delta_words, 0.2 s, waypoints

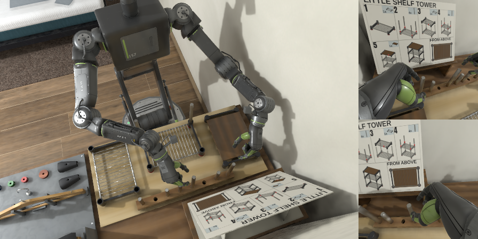R 21 993 269, 66 75 1, 2 0 -100, 22, tips 15 21 124, 15 72 125, 6 44 74, -10 40 66, -22 39 59. L 239 979 374, -59 78 -21, -33 0 94, 21, tips 15 -22 124, 15 -73 126, 7 -43 74, -10 -40 66, -21 -39 60. Base. Camera 1208, -1 88 47, 100 1 0

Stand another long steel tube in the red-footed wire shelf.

R right 10 down 16 tipaway 0 close 10t500505499i500495499m500500500r500500500l500500500 L right 0 tipaway 0 close 1t500500500i500500500m500500500r500500500l500500499 B500500500
